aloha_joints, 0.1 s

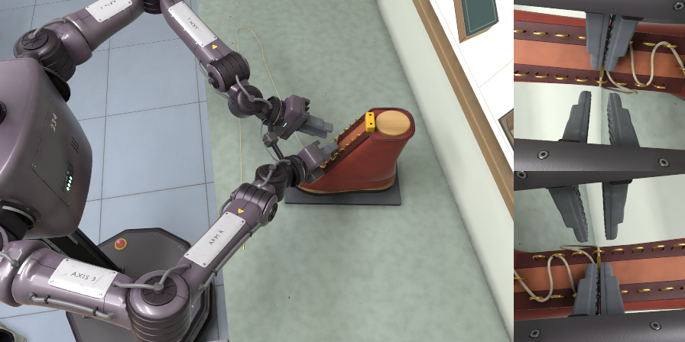R joints 87 20 -111 82 -1 -19 28, 684 100 179, 70 61 -36, 49 -4 87, 2. L joints 89 48 -103 104 -24 -44 26, 673 147 188, 87 -10 -49, -49 4 -87, 16. Torso joints 713. Base. Camera 565 -500 1103, -5 51 -86, 100 -3 -8
[1.554, 0.843, -1.801, 1.812, -0.415, -0.761, 0.449, 0.15, 1.522, 0.357, -1.933, 1.427, -0.011, -0.333, 0.497, 0.02, 0.713, 0.000, 0.000, 0.000]

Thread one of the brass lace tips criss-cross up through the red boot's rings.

[1.555, 0.859, -1.803, 1.816, -0.398, -0.726, 0.433, 0.15, 1.541, 0.334, -1.894, 1.480, -0.147, -0.521, 0.559, 0.00, 0.712, 0.000, 0.000, 0.000]
